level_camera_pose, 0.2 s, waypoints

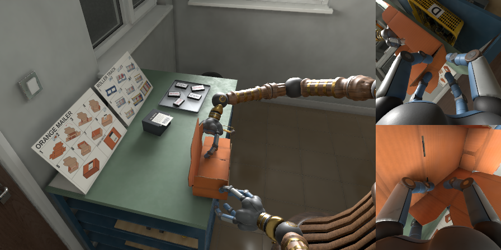R 53 928 821, -34 56 -76, -72 -67 -18, 39, tips 0 -27 176, 31 0 179, -1 32 179, -31 0 179. L 132 901 555, -60 38 70, 25 92 -29, 59, tips 0 40 179, 34 1 176, 0 -39 179, -39 0 179. Base. Camera 1783, -1 67 74, 100 2 0
R513732455466556424428433482039t500500500i500500500m500500500r500500500 L533725389440538570525592471059t500500500i500500500m500500500r500500500 B500500500

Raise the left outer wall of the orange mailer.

R513733455466556424428432482045t500495502m501499500 L532725389441538571525592471061t500499500i511498504m501498501
